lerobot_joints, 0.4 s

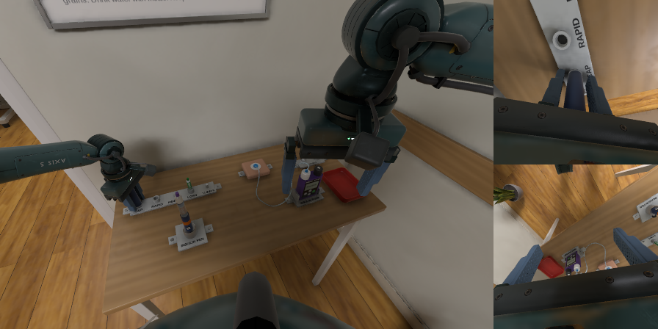R joints 107 39 -82 122 -69 98 -94, 334 -113 301, 0 0 -100, 0 100 0, 110. L joints 84 54 -109 82 -90 66 -69, 497 358 27, 0 1 -100, -99 14 0, 34. Torso joints 409. Base. Camera 113 3 543, 74 2 -67, 3 -100 0
{"right_j1.pos": 106.6, "right_j2.pos": 38.6, "right_j3.pos": -82.1, "right_j4.pos": 122.0, "right_j5.pos": -69.1, "right_j6.pos": 98.1, "right_j7.pos": -94.2, "right_grip.pos": 100, "left_j1.pos": 84.4, "left_j2.pos": 54.1, "left_j3.pos": -109.3, "left_j4.pos": 81.9, "left_j5.pos": -90.4, "left_j6.pos": 65.8, "left_j7.pos": -69.4, "left_grip.pos": 31, "t1.pos": 408.6, "forward.pos": 0.0, "left.pos": 0.0, "turn_left.pos": 0.0}

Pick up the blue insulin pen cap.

{"right_j1.pos": 106.6, "right_j2.pos": 38.6, "right_j3.pos": -82.1, "right_j4.pos": 121.9, "right_j5.pos": -69.1, "right_j6.pos": 98.1, "right_j7.pos": -94.2, "right_grip.pos": 100, "left_j1.pos": 84.3, "left_j2.pos": 54.1, "left_j3.pos": -109.3, "left_j4.pos": 81.9, "left_j5.pos": -90.5, "left_j6.pos": 65.8, "left_j7.pos": -69.4, "left_grip.pos": 0, "t1.pos": 408.6, "forward.pos": -0.1, "left.pos": 0.1, "turn_left.pos": 0.0}
